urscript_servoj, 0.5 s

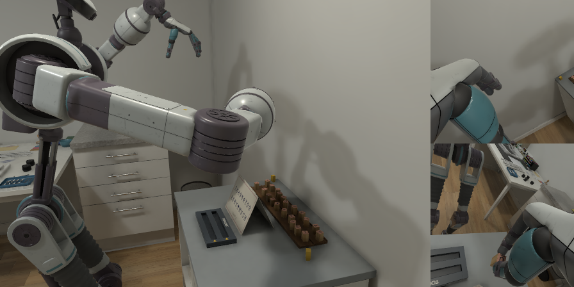R joints 88 37 -81 103 114 -82 -80, 535 -27 211, -2 3 -100, -78 62 3, 4, tips 21 41 153, 24 73 155, 9 56 79. L joints 18 89 37 123 90 -92 32, 480 462 583, 0 0 -100, -100 0 0, 119, tips 21 14 152, 30 -130 154, 6 -130 154. Torso joints 531. Base. Camera 278 -1092 619, 20 93 -30, 97 -22 -3
servoj([1.5352, 0.6501, -1.4196, 1.7956, 1.9931, -1.4340, -1.3879]) # right
rq_move(247) # right
set_thumb([0.021, 0.041, 0.153]) # right
set_index([0.024, 0.073, 0.155]) # right
set_middle([0.009, 0.056, 0.079]) # right
servoj([0.3077, 1.5491, 0.6388, 2.1487, 1.5787, -1.6101, 0.5658]) # left
rq_move(0) # left
set_thumb([0.021, 0.014, 0.152]) # left
set_index([0.030, -0.130, 0.154]) # left
set_middle([0.006, -0.130, 0.154]) # left
set_torso([0.531])
set_base([0.000, 0.000, 0.0000])

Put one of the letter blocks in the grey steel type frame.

servoj([1.4859, 0.5563, -1.5841, 1.7473, 1.8945, -1.6443, -1.8763]) # right
rq_move(255) # right
set_thumb([0.023, 0.052, 0.150]) # right
set_index([0.026, 0.063, 0.151]) # right
